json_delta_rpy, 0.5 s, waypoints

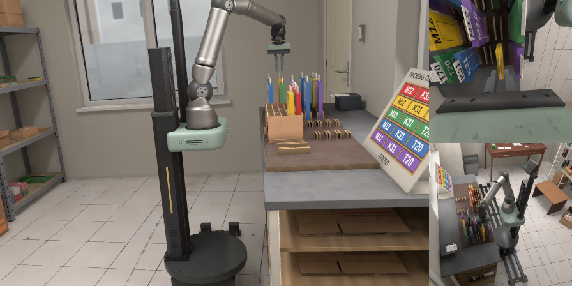R 405 310 1101, 0 0 -100, -100 -1 0, 16. Base. Camera 317 -1680 1251, -13 96 -25, 99 12 -7

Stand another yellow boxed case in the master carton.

{"arm": {"position": {"x": 0.1, "y": -0.6, "z": -34.7}}, "base": {"forward": 0.0, "left": -0.2, "turn_left": 0.0}}
